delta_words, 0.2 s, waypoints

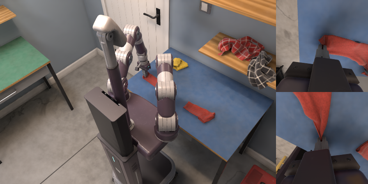R 66 1291 999, 0 100 1, 100 0 8, 4. L -60 1282 1261, 4 100 -4, 73 -6 -68, 4. Base. Camera 2066, -7 76 65, 100 9 0

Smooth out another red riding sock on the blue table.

R left 1 near 9 tipnear 1 close 4 L up 1 near 1 tipaway 0 close 2 B500500500
